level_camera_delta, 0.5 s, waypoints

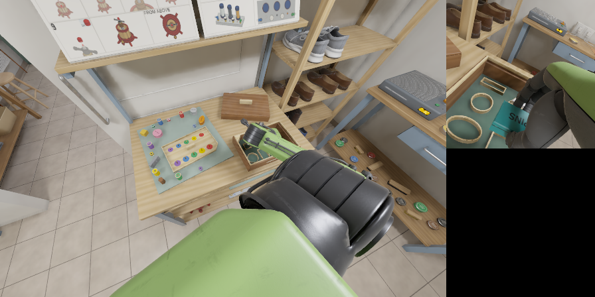R 208 595 411, 4 98 21, 92 -11 38, 31, tips 15 23 124, 24 70 125, 6 69 125, -10 42 57. Base. Camera 1573, 0 85 53, 100 0 0

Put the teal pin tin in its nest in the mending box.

R500500500500500500486t501513497i500493498m499494498r500499501 B500500486
